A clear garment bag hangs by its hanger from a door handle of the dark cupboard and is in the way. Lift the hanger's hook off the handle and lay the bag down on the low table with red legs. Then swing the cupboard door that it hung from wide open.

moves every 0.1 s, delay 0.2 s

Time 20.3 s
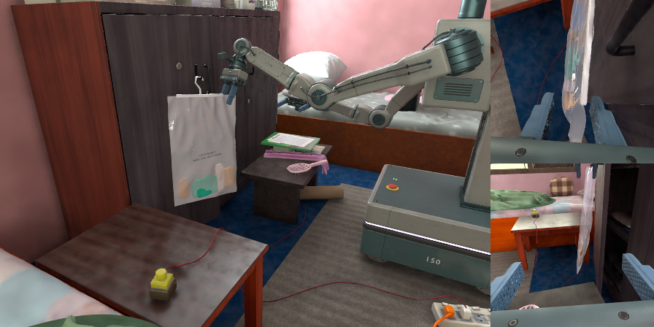C523 R550593643438510422422495562110e661604640 L479572575466588467440506580040e570559550

hold
hold
hold
L499501500500500500495
L497503500
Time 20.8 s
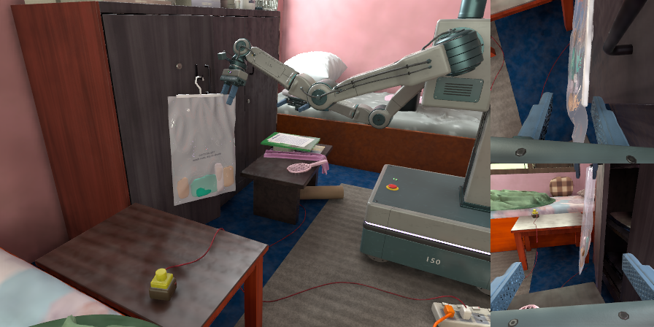C523 R550593643438510422422495562110e661604640 L479572575466588467440507580043e570559550

L496503500500500500494
hold
hold
L501500499501500501494
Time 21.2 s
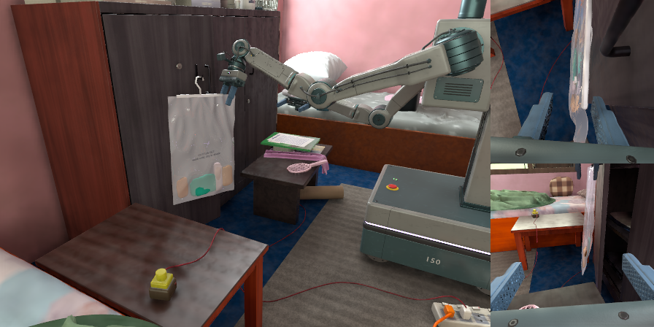C523 R550593643438510422422495562110e661604640 L478573575466588467440507580037e569558550

hold
L501500500500500500494
L501500500500500500500
L501500500500500500494
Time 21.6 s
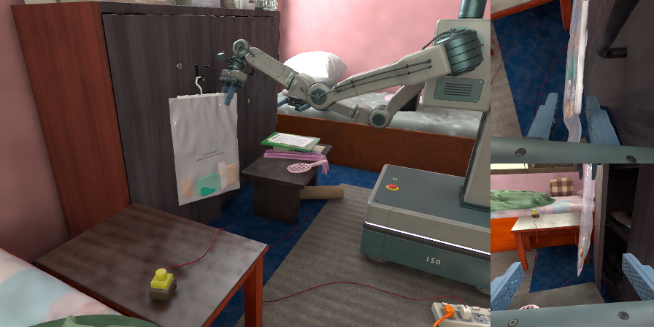C523 R550593643438510422422495562110e661604640 L478573575466588467440506580025e569559550

hold
L501500500500500500494
hold
hold
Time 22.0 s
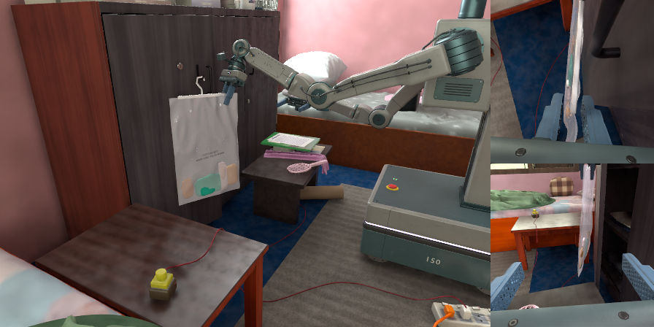C523 R550593643438510422422495562110e661604640 L478573575466588467440506580019e569559550

hold
L500500499500500500494
L500499499
L500492499
L500484498
L501478498
L501478498
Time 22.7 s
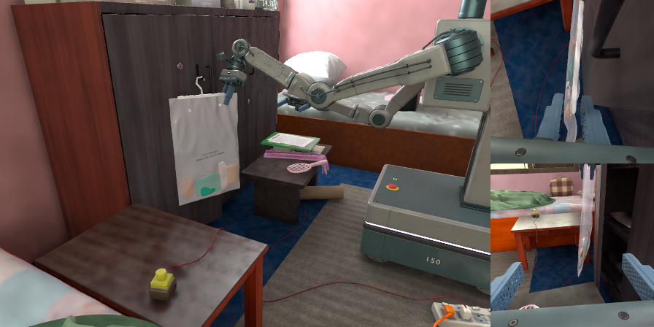C523 R550593643438510422422495562110e661604640 L478572575466588467440507580019e569557550

L501485499
hold
hold
hold
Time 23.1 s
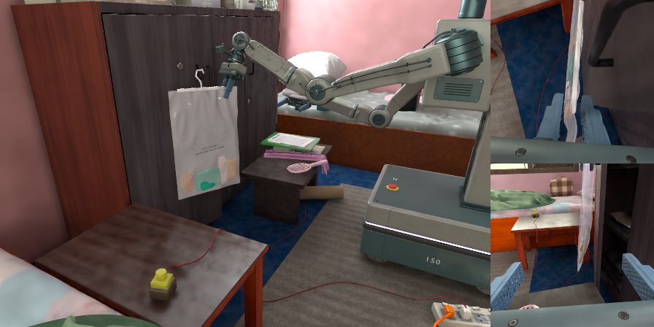C523 R550593643438510422422495562110e661604640 L478565574466588467440507580019e568554550

hold
L506499491502499502500
L511497481504498504500
L513496469507495508500
L513495460509492511500
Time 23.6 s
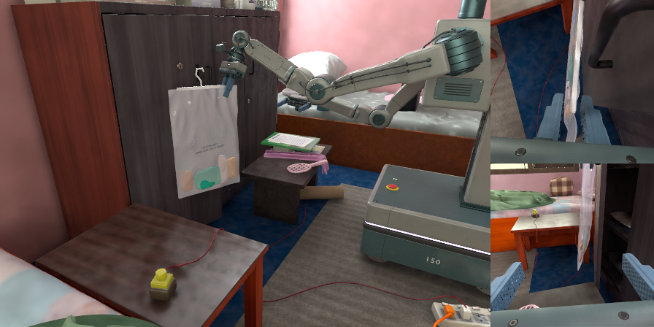C523 R550593643438510422422495562110e661604640 L479565573465588468440505580019e568558549

L508493453509491515500
L503489448507493517500
L499483443504495517500
L497478438502496517500
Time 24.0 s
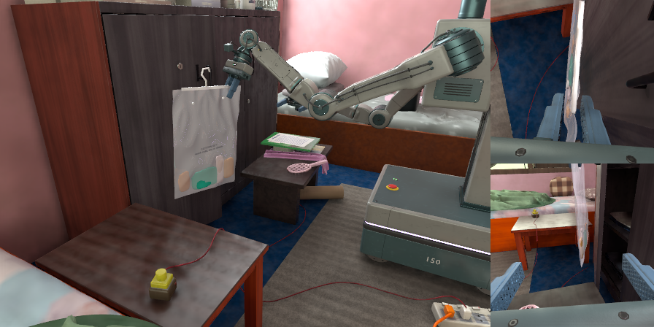C523 R550593643438510422422495562110e661604640 L482563560456586474434488574019e570572538

L496477434502494517500
L496481432504491516500
L494488431507488515500
L493494430509487513500
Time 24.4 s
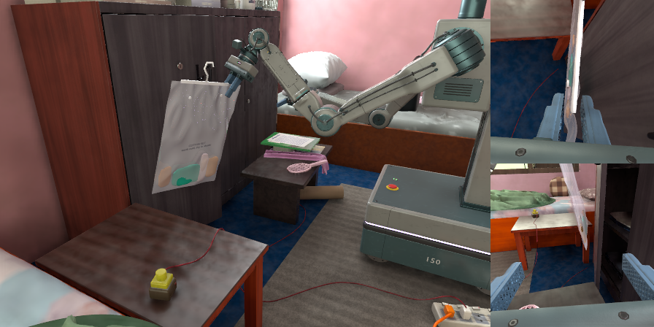C523 R550593643438510422422495562110e661604640 L480556539441577475434472569019e569579521

L490501430509487512500
L488505431508489511500
L486509432508491510500
L486511433508492509500
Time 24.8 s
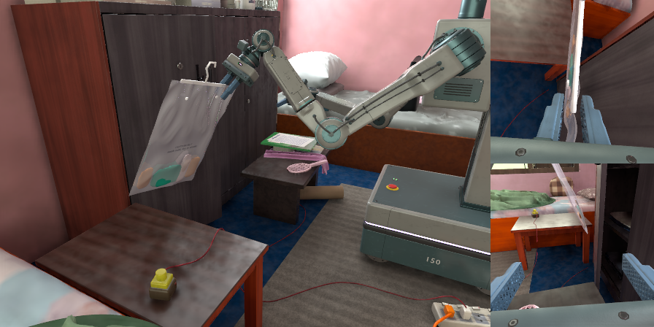C523 R550593643438510422422495562110e661604640 L477554516434570474430455556019e568582497

L485512433508494508500
L484512434507496507500
L483513434507499507500
L482513435507501507500
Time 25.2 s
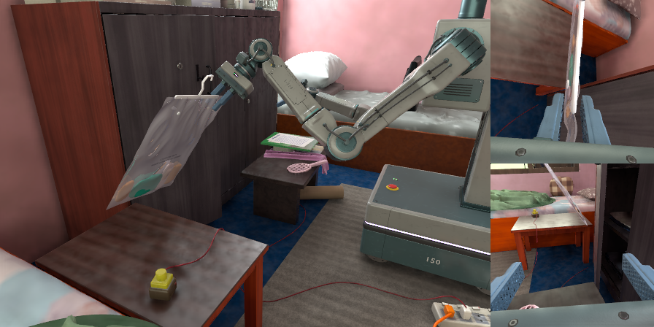C523 R550593643438510422422495562110e661604640 L471558494429566475431443545019e572579471

L481514436506502507500
L478515438506504507500
L473519443505506508500
L469526449505507509500
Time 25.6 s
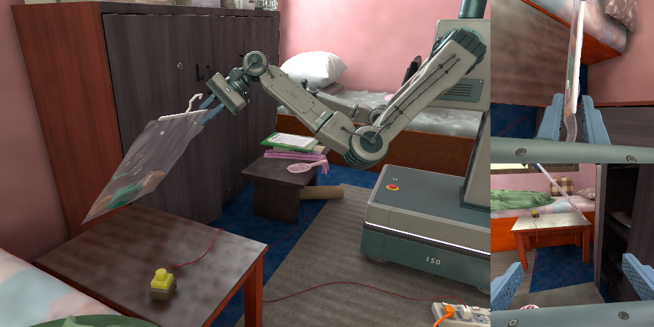C523 R550592643438510422422495562110e661604640 L464563472424563481436435541019e579571447

L466537463504505509500
L465547477504503509500
L467555494504501508500
L471559505505499507500
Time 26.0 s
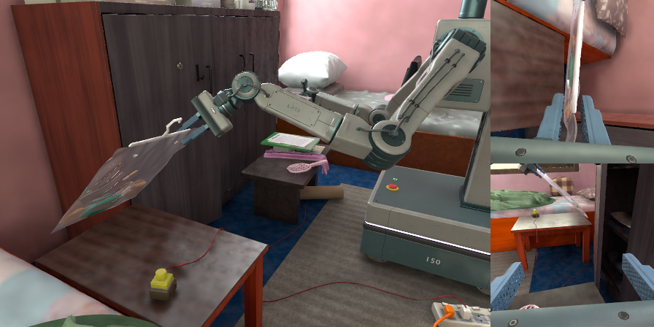C523 R550592643438510422422495562110e661604640 L453572457418556491445427540019e582569441

L476558513506497506500
L481552516508496506500
L487541515507496505500
L493530511506497504500
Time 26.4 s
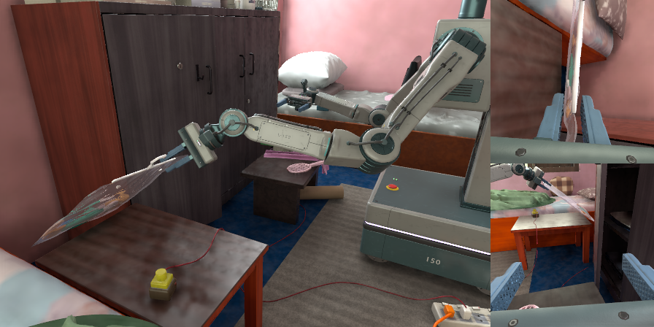C523 R550593642438510422422495562110e661604640 L443591457414550493451420534019e580577452

L499524506
L505525500
L509533497
L512539495
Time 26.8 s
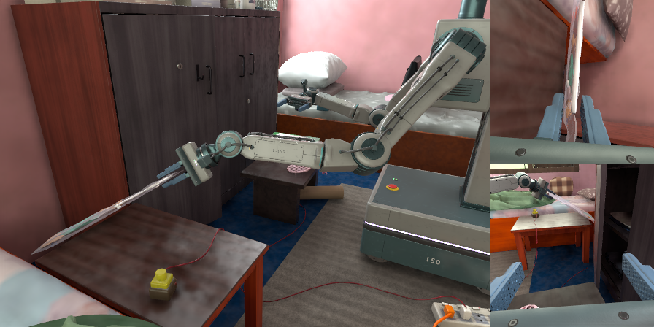C523 R550593643438510422422495562110e661604640 L441602460412547494453416527019e580581457

L514547493
L515551492499500496512
L513551493
L511549495498499494521
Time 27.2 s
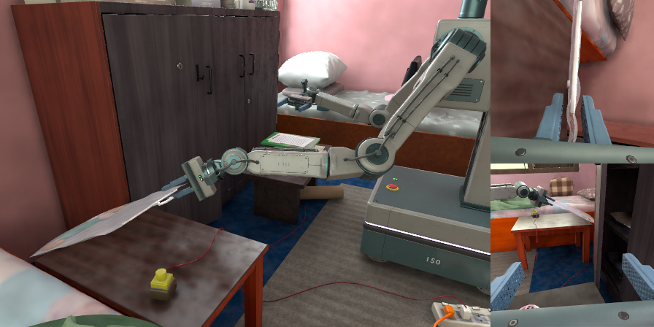C523 R550592643438510422422494562110e661604640 L444613458410543495457413525021e584585456

L507541498
L505531499498500497507
L503525499499500498500
L502520500
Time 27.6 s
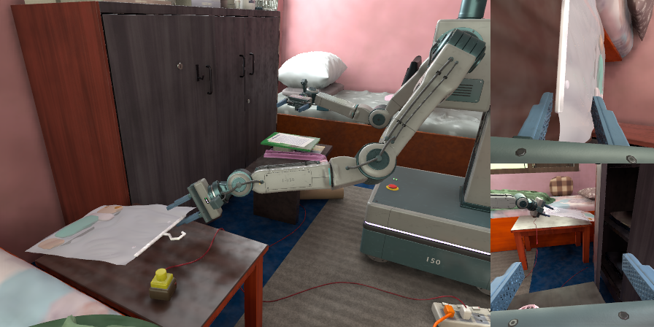C523 R550593643438510422422495562110e661604640 L447629457411546494454415526050e585588459

L501512500
hold
hold
hold
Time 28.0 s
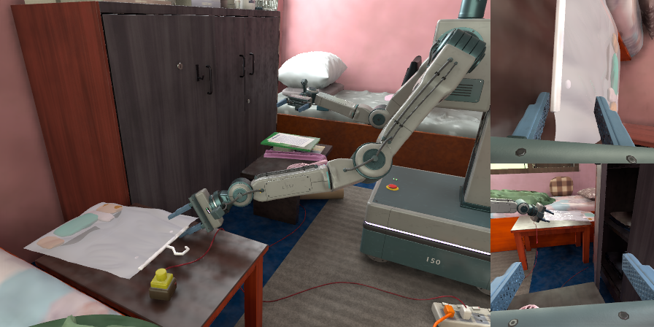C523 R550593643438510422422495562110e661604640 L448635456412547494453416527050e584588462

hold
hold
hold
L500499501
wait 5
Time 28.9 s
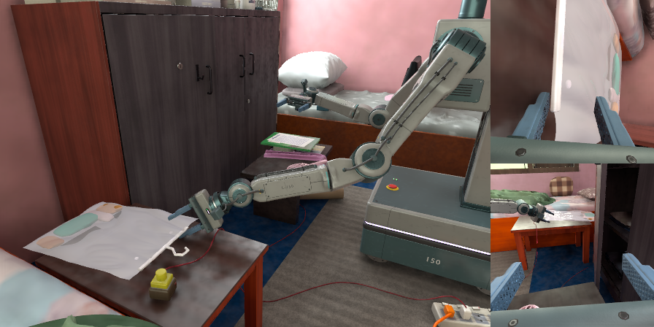C523 R550593643438510422422495562110e661604640 L447635457412548494453416527050e584588462

hold
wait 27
L510500496498500498500
L519500491497500495500
L527499485496500493500
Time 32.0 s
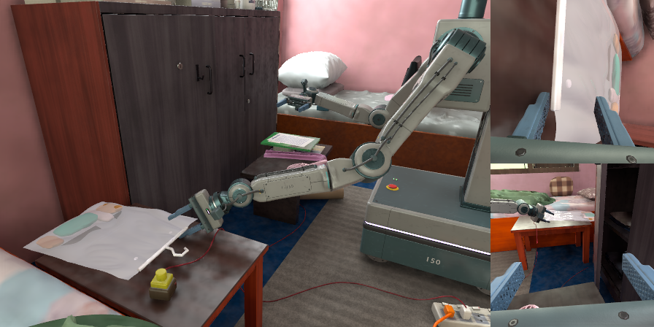C523 R550593643438510422422495562110e661604640 L448635456412548493452416527050e584588461

L530495483495500492500
L530482484
L527467487499499496497
L521461495505496495497
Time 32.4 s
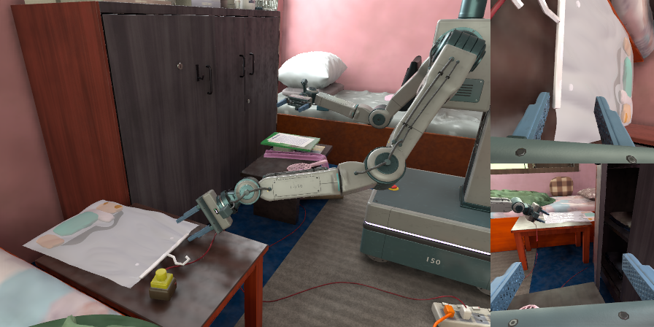C523 R550593643438510422422495562110e661604640 L457634451417554491446422531050e592589451

L514462505510492493495
L510465520515490492500
L508467533518490492500
L507468546520491493500
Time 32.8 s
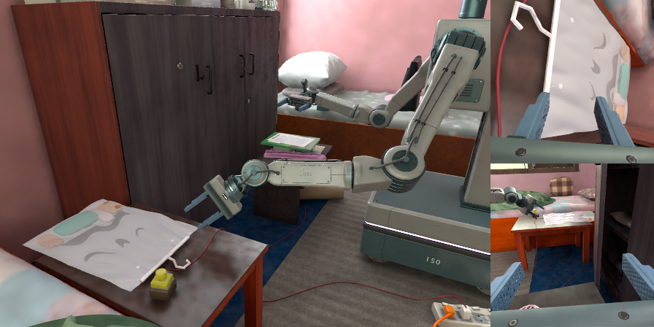C523 R550593643438510422422495562110e661604640 L463621452421561490439424520045e595583441

L506469555520492494495
L506469560520493494500
L507469562519494494500
L507468563519495495500
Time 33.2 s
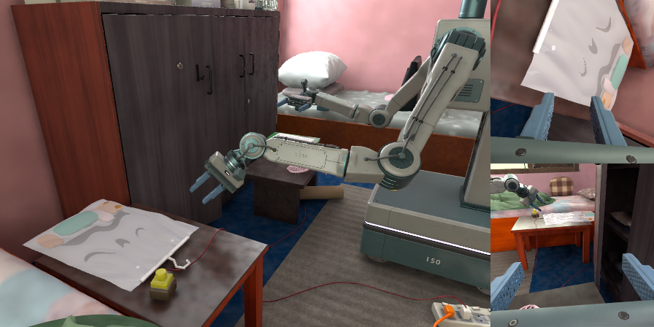C523 R550593643438510422422495562110e661604640 L465611468427568497432427496040e592583444

L508467563519496495500
L508467563518497496500
L509466562517498496500
L509465561517498496500
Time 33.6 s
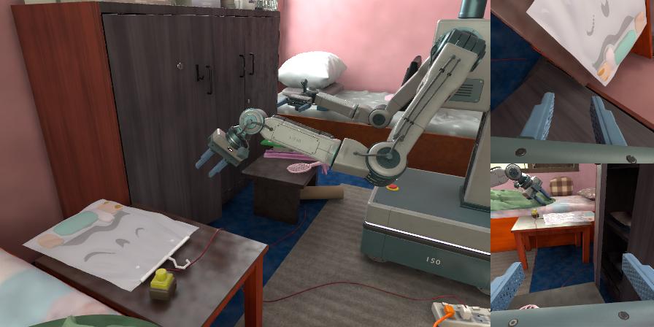C523 R550593643438510422422495562110e661604640 L468600489431572508428434477040e587585452

L510463560517498496500
L510461559517499496500
L511461559516499496500
L511460558516499495500
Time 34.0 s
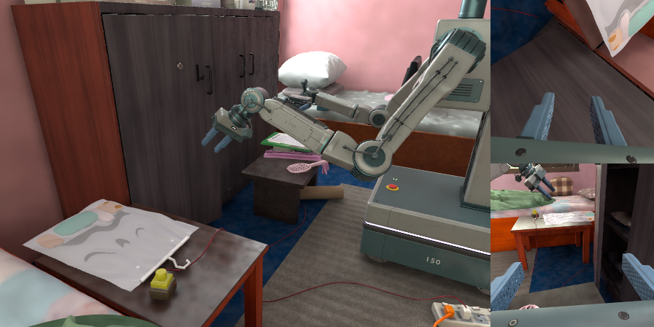C523 R550593643438510422422495562110e661604640 L471588509435573521426444463040e582586462

L512459558516499495500
L512457556517498495500
L512457556517498494500
L511456556517498493500
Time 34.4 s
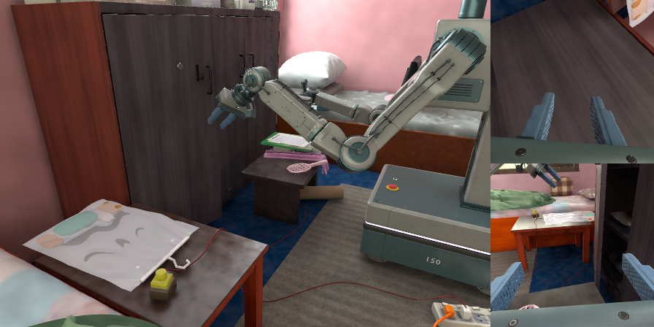C523 R550593643438510422422495562110e661604640 L475575528438571533424456453040e576586475

L510456556517497492500
L507458554518496491500
L504461551518495490500
L499470545517494488500
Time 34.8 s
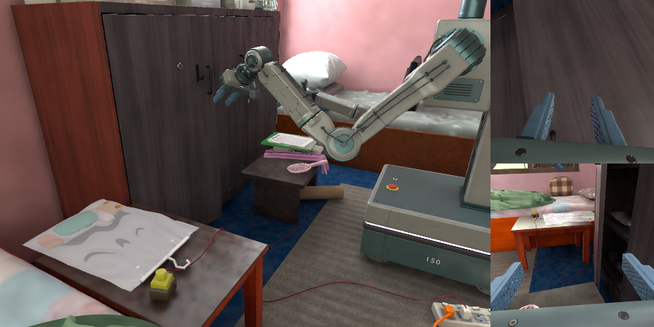C523 R550593643438510422422495562110e661604640 L478560547443569545422474443040e569582490

L494479539515493487500
L486489533511493490500
L481496530507495493500
L478500528
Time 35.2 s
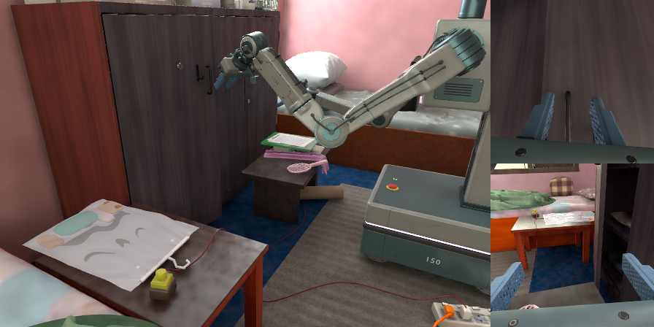C523 R550593643438510422422495562110e661604640 L477552561449568553425496434040e565576503

L477501527
L479502524
L482501520
L489501513
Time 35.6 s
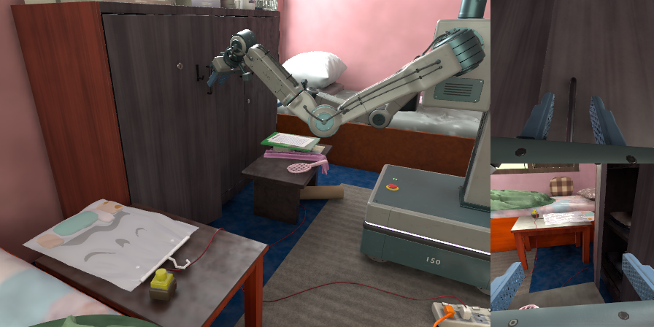C523 R550593643438510422422495562110e661604640 L469552570451568554426500433040e562571513

hold
hold
L500500500
hold
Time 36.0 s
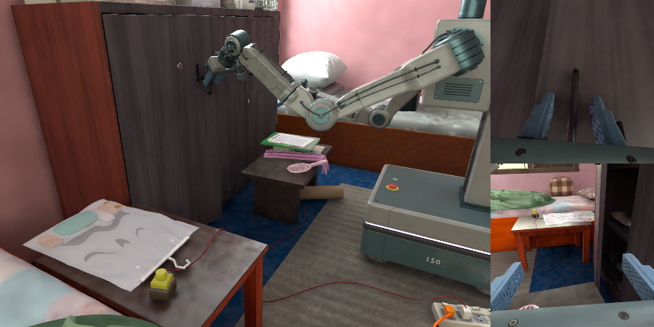C523 R550593643438510422422495562110e661604640 L466552573450568554426500433040e562569517

hold
L501500500500500500460
hold
hold
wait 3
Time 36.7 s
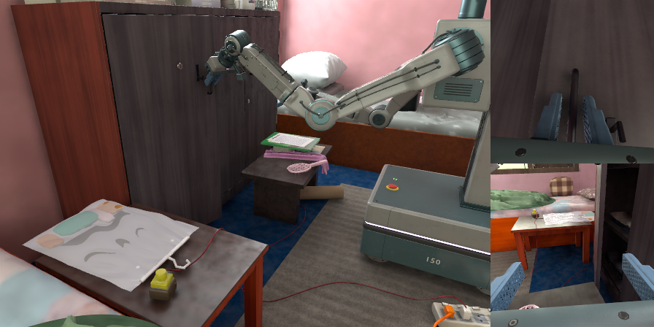C523 R550593643438510422422495562110e661604640 L466552573450568554426500432009e561568517

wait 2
L505500497500501500500
L510500490500504500500
L517500482500507500500
L522500474500509500500
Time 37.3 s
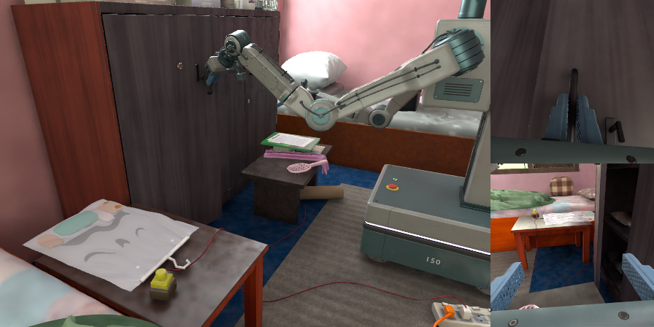C523 R550593643438510422422495562110e661604640 L467552572451568555425500434009e562569515

L525500468500511500500
L527500463499512500500
L528501457499514500500
L529501451499515499500
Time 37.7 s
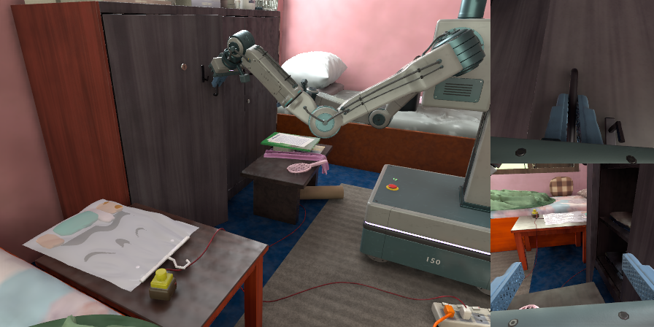C523 R550593643438510422422495562110e661604640 L474552562458568561418500443009e562573503

L529501445498516499500
L527501441498517499500
L524501438498517499500
L520501437498516499500
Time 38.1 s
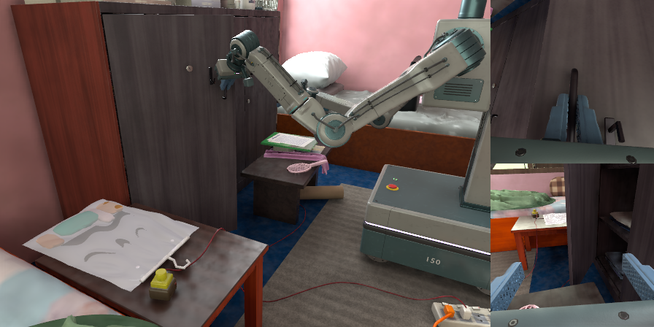C523 R550593643438510422422495562110e661604640 L483552545470568567408500460009e564573483

L516501436497514499500
L512501435497512499500
L508502434498510500500
L504502433498509500500
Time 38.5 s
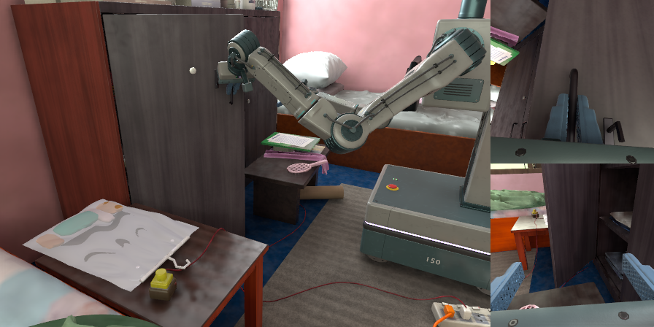C523 R550593643438510422422495562110e661604640 L488552524483569570403500477009e568567463

L500502433499507500500
L496502434499505500500
L492502434
L488502435
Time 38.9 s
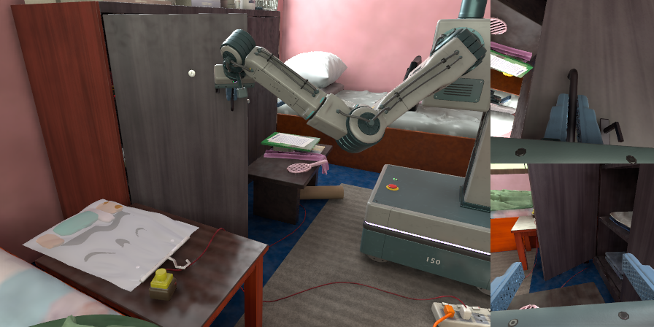C523 R550593643438510422422495562110e661604640 L488552500490570571401499487009e571560449

L484502436499499500500
L481502440499498500500
L482502448499497500500
L485502460
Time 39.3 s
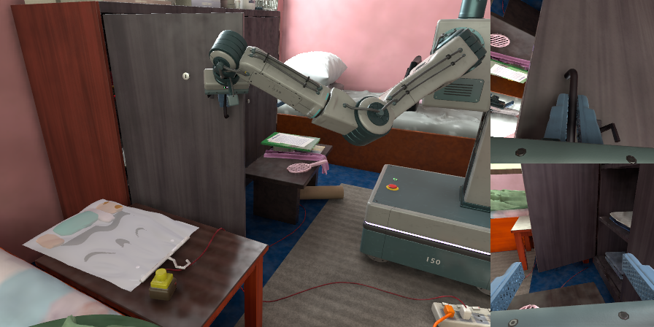C523 R550593643438510422422495562110e661604640 L483552481490570571401499487009e570553445

L490502474
L495502486
hold
hold
